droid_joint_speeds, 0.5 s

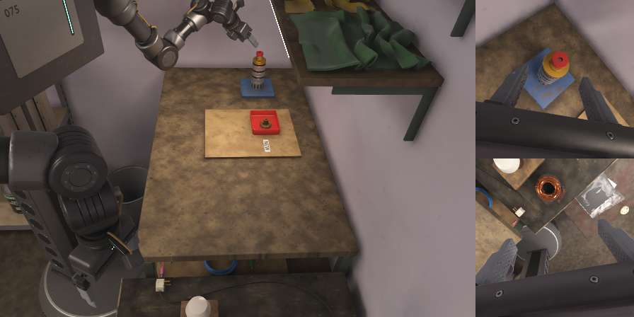R joints 102 41 -116 97 -71 7 145, 538 -333 285, 0 0 -100, 0 -100 0, 110. L joints 6 28 67 98 -65 -79 -111, 340 773 246, 33 58 -75, 91 -40 9, 70. Torso joints 945. Base. Camera 880 -578 929, -28 68 -68, 91 42 4

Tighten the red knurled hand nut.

done
